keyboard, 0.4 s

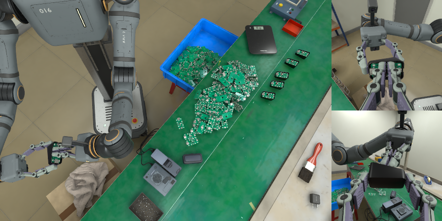R -364 723 138, 95 -8 31, 30 -6 -95, 66. L -328 700 147, -90 44 -1, -3 -5 100, 2. Camera 1135, 1 93 38, 100 -1 0

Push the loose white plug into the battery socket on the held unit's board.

R> a7 f3 x10 L> d6 r2 s1 z15
